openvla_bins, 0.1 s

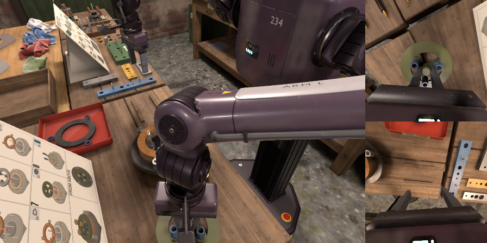R -158 -207 790, 5 75 66, -60 -51 62, 80. L 11 215 465, 5 75 66, -100 -1 8, 23. Base. Camera 537, -5 -75 -66

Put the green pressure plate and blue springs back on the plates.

128 128 128 128 128 128 186 124 112 130 128 128 128 0 128 128 128
